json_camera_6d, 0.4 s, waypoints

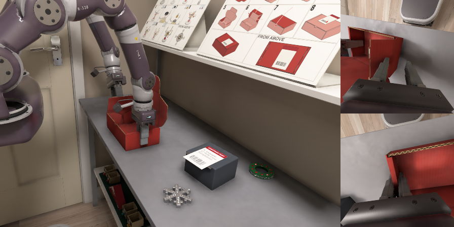R -101 96 879, -5 93 36, -51 -33 80, 13. L -226 -47 1048, 16 99 -2, -48 10 87, 45. Base. Camera 454, 7 -93 -37
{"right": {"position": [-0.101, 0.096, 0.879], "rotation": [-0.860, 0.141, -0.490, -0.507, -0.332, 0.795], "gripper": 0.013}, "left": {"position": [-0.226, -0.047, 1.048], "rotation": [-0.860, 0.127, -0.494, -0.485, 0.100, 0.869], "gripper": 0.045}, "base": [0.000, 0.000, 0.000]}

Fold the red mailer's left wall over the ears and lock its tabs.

{"right": {"position": [-0.102, 0.099, 0.881], "rotation": [-0.858, 0.138, -0.494, -0.510, -0.330, 0.794], "gripper": 0.000}, "left": {"position": [-0.209, -0.020, 1.025], "rotation": [-0.857, 0.126, -0.499, -0.480, 0.156, 0.864], "gripper": 0.034}, "base": [0.000, 0.000, 0.000]}
